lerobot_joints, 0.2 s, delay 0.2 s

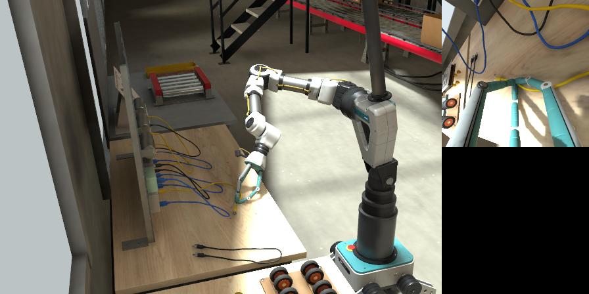R joints 115 37 -111 115 -128 41 62, 639 43 12, 59 45 -67, -53 -41 -74, 0, tips 0 -4 201, 5 2 201, -6 2 200. Torso joints 211. Base. Camera 1006 1561 986, -18 -88 -43, -97 23 -7
{"j1.pos": 114.9, "j2.pos": 36.9, "j3.pos": -111.0, "j4.pos": 114.5, "j5.pos": -127.7, "j6.pos": 41.4, "j7.pos": 62.1, "grip.pos": 0, "thumb_x.pos": 0.0, "thumb_y.pos": -3.6, "thumb_z.pos": 200.7, "index_x.pos": 5.3, "index_y.pos": 1.8, "index_z.pos": 201.0, "middle_x.pos": -5.9, "middle_y.pos": 1.9, "middle_z.pos": 200.4, "t1.pos": 210.6, "forward.pos": 0.0, "left.pos": 0.0, "turn_left.pos": 0.0}

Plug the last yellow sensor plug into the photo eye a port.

{"j1.pos": 116.4, "j2.pos": 37.3, "j3.pos": -112.1, "j4.pos": 113.0, "j5.pos": -123.7, "j6.pos": 37.8, "j7.pos": 57.2, "grip.pos": 13, "thumb_x.pos": 0.0, "thumb_y.pos": -17.8, "thumb_z.pos": 199.5, "index_x.pos": 17.1, "index_y.pos": 9.6, "index_z.pos": 198.9, "middle_x.pos": -16.4, "middle_y.pos": 9.7, "middle_z.pos": 199.4, "t1.pos": 210.7, "forward.pos": 0.1, "left.pos": 0.0, "turn_left.pos": 0.0}
